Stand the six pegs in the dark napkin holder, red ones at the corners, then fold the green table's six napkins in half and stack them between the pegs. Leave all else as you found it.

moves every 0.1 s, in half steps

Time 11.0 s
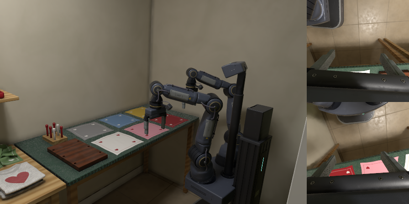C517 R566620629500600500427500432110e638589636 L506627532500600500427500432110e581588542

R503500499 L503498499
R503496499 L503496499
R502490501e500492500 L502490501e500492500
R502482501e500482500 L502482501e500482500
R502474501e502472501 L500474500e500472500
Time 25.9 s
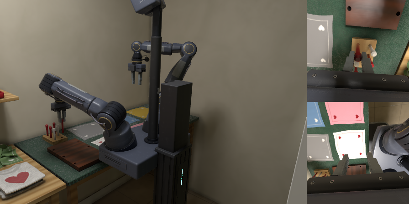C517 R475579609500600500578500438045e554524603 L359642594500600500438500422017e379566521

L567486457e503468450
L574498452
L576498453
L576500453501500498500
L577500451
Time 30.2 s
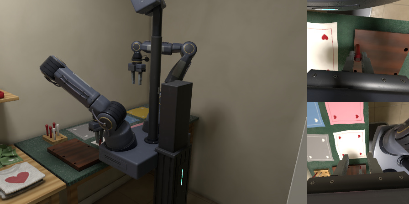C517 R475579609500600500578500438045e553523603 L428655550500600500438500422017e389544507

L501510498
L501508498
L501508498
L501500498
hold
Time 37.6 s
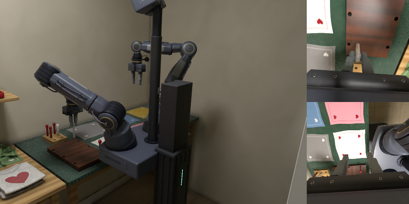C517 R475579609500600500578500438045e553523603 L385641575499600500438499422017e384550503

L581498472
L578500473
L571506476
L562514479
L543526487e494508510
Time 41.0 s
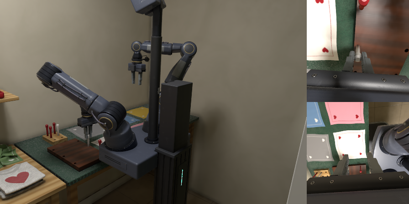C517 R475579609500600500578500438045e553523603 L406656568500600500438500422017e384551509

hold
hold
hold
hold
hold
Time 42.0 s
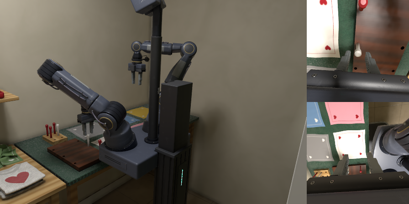C517 R475579609500600500578500438045e553523603 L406648568500600500438500422036e386548506

L482436506
L467448512e506490475
L444468522501500498500
L427486528
L415498532
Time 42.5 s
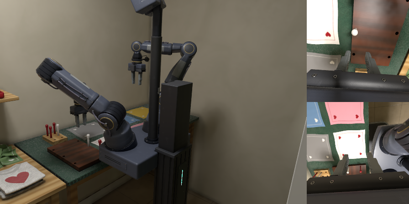C517 R475579609500600500578500438045e553523603 L393639572501600500438501422036e387546502

L416500533
L415498532e477536519
L416498533e477538521
L414500534e480538525
L414500534e481536531
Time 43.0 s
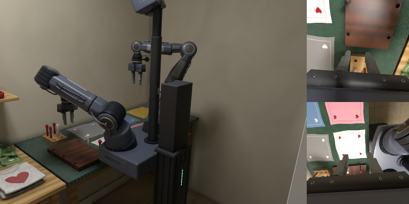C517 R475579609500600500578500438045e553524603 L371639581501600500438501422036e382555507

L413498531e483536534
L415498532e486538538
L414500534e487542544
L414500534e490544550
L417504531e494544552
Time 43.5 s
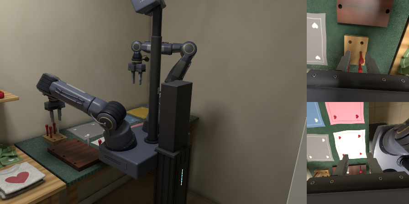C517 R475579609500600500578500438045e554523603 L349639590501600500438501422036e378565517

L426510529e496548556
L447530521
L467552512
L485560505
L496558502
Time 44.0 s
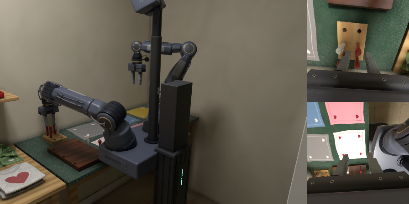C517 R475579609500600500578500438045e554523603 L338650594501600500438501422036e377576527

L500546500
L503534499
hold
L503504499
L501498498
hold
L501498498500500500464
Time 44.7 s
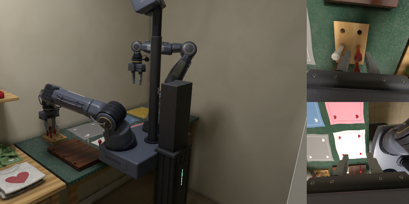C517 R475579609500600500578500438045e554523603 L338656594500600500438500422036e376580527

hold
hold
hold
hold
hold
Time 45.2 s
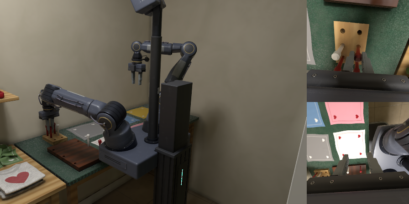C517 R475579609500600500578500438045e554523603 L338656594500600500438500422017e376580527

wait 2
L501484498
L501468498
L503450499
L505440496e504476493
L511440486
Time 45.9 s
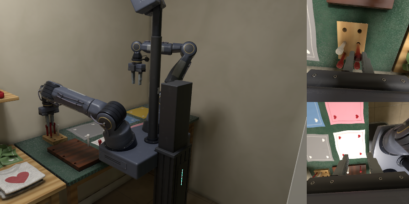C517 R475579609500600500578500438045e554523603 L338648594500600500438500422017e377575527

L521448473499500502500
L536468457
L547486442
L553498434e501462426
L556498431e504464425
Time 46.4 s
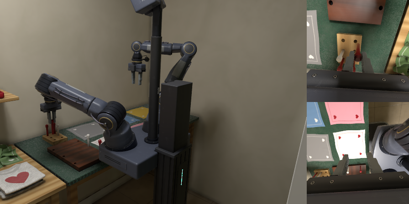C517 R475579609500600500578500438045e554524603 L347641583499600500438499422017e378564512

L558498432
L558498432
L557500434
L555498433
L554498435e524468442
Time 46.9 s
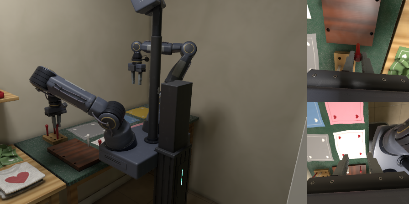C517 R475579609500600500578500438045e553523603 L362641566499600500438500422017e382553496

L556498431e527470441
L555500433
L554498435
L554498435
L558498432
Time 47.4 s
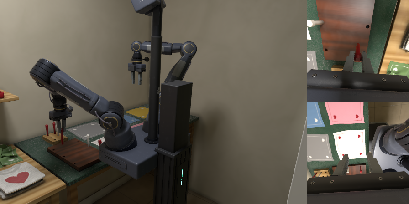C517 R475579609500600500578500438045e553523603 L375641549499600500438499422017e391544482

L558498432e549464455
L555498433
L555500433
L555500433
L557500434
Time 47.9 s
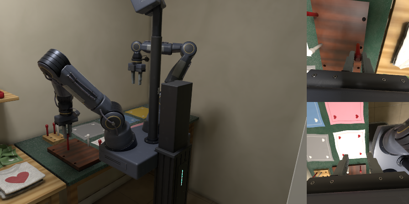C517 R475579609500600500578500438045e553523603 L390641532499600500438500422017e406534473

L554500435
L551506440e566466489
L543514449e545478492
L531528465
L517536480
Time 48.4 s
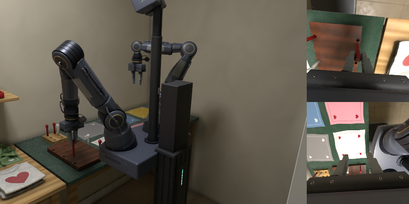C517 R475579609500600500578500438045e553523603 L401644519499600500438500422017e419526470

L507536493
L501528498
hold
L500504500
hold
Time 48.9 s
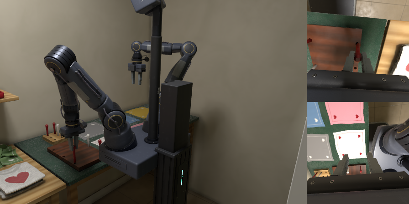C517 R475579609500600500578500438045e553523603 L402650518500600500438500422017e412531469

hold
hold
L503502502
L505504503
L505508503
L503510499
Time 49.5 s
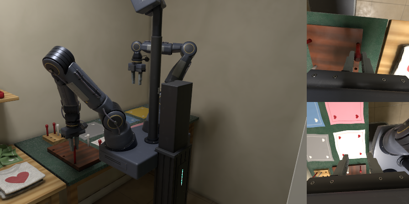C517 R475579609500600500578500438045e553523603 L402651518500600500437500422017e410532470

L501510498
L501510498
L502510501
L502510501
L500510500
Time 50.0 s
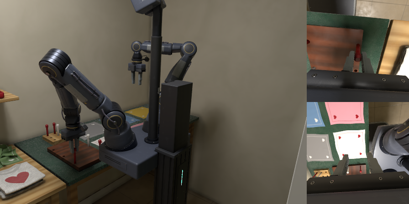C517 R475579609500600500578500438045e553523603 L402654518500600500438500422017e407534470

L501510498
L503510499
L503510499
L502510501
L500508500
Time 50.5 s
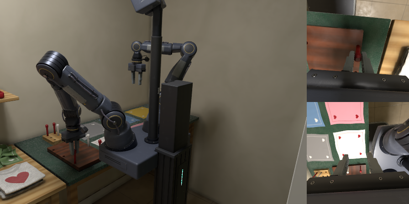C517 R475579609500600500578500438045e553523603 L402657518499600500438499422017e404536470

L501500498
hold
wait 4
L500500500500500500519
hold
hold
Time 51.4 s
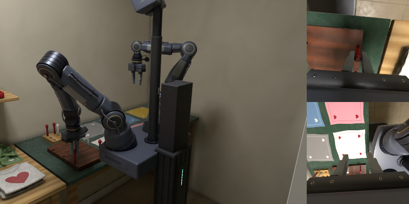C517 R475579609500600500578500438045e553523603 L402656518500600500438500422017e404536470

hold
hold
L503498499
hold
hold
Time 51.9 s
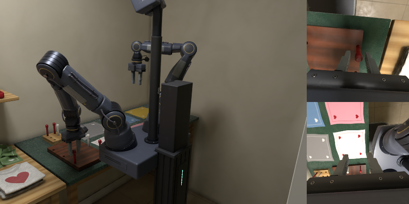C517 R475579609500600500578500438045e553523603 L402657518500600500438500422036e404536470

hold
hold
L500484500
L500464500
L500442500
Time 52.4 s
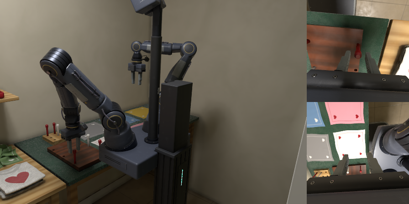C517 R475579609500600500578500438045e553523603 L402652518500600500438500422036e408533470

L499432502
L488436519501500498500
L477448537
L462470561
L451488576e414548506
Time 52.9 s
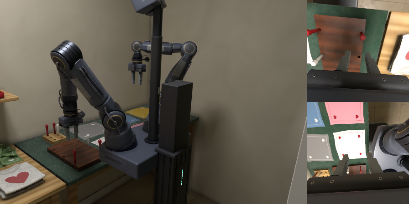C517 R476579609500600500578500438045e553523603 L396639527500600500438500422036e417527472

L445500581e400560518
L445500586e407558532
L448500585
L448498585
L446498584
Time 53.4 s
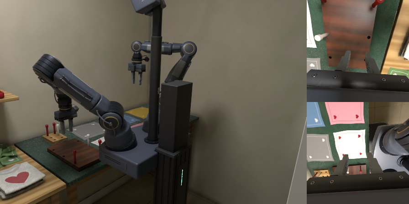C517 R475579609500600500578500438045e553523603 L383639547501600500438500422036e395540481

L446498584
L446500584e451548561
L446500584e456548564
L445498586e463548569
L446498584e469544573
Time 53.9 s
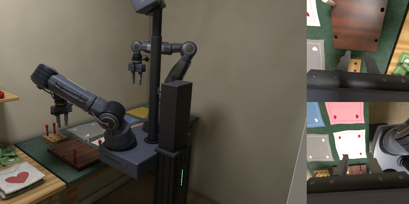C517 R475579609500600500578500438045e553523603 L367639571501600500438500422036e383552497

L447498582e475544574
L447498582e482542578
L446500584e488546584
L449500583e493548587
L448500581e498550591
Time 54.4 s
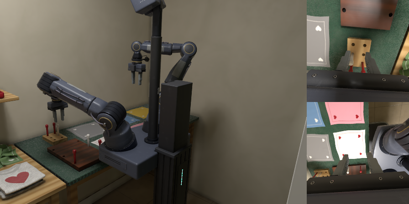C517 R475579609500600500578500438045e554524603 L355640590501600500438501422036e379564517

L450506577e505552590
L461528560
L475550541
L487562518
L497560505
